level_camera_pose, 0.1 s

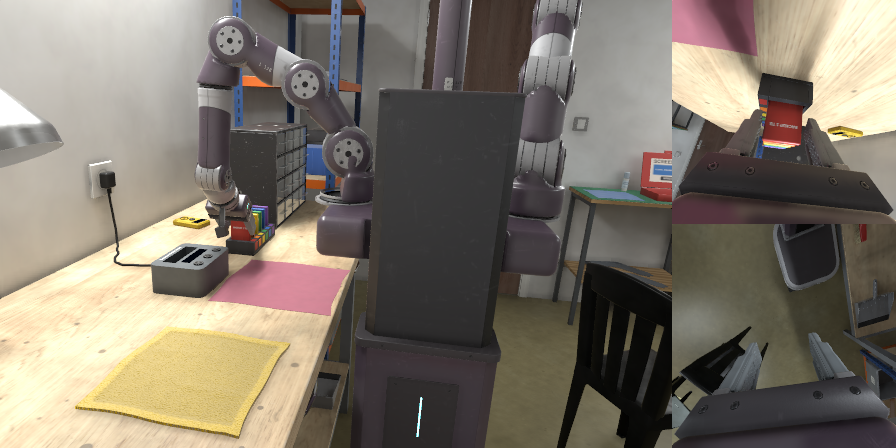R 503 281 1150, -3 100 -9, -95 0 30, 67. L -236 336 1139, 9 71 69, -99 -1 15, 59. Base. Camera 562, 1 27 96, 100 -4 0
R626570537497600491405500530067 L441584535509571569401499515059 B500500500

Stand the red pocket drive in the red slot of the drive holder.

R626570537497600491405500530045 L441584534509572569401498515076
